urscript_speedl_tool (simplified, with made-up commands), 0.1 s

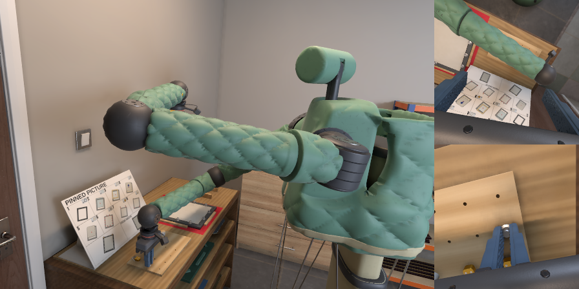R -230 756 957, 0 100 -1, -34 -1 -94, 10. L -155 283 1114, 0 100 0, -15 0 -99, 110. Base. Camera 794, 2 25 97, 100 -6 0

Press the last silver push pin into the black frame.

right: speedl(in_tool([-0.001, 0.001, -0.038, 0.00, 0.00, 0.00]), a=5)
right: rq_move(254)
left: speedl(in_tool([0.000, 0.000, 0.000, 0.00, 0.00, 0.00]), a=5)
left: rq_move(0)
set_base([0.000, 0.000, 0.00])
